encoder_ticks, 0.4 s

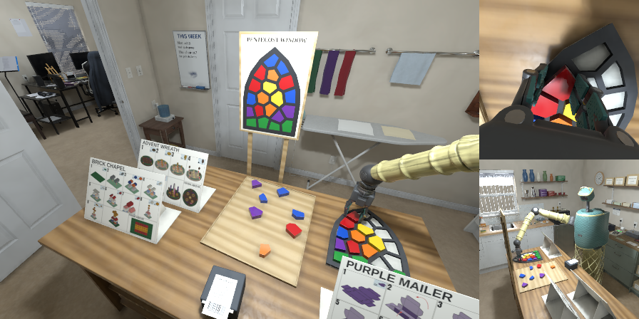R joints 120 43 14 85 -51 -44 44, 769 -542 902, 0 0 -100, -57 -82 0, 51. Torso joints 758. Base. Head 0 33. Camera 139 -2 1626, 83 0 -55, 0 -100 0
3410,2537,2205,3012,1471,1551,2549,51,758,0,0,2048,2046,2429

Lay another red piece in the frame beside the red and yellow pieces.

3404,2535,2206,3009,1472,1556,2547,39,758,0,0,2048,2048,2429
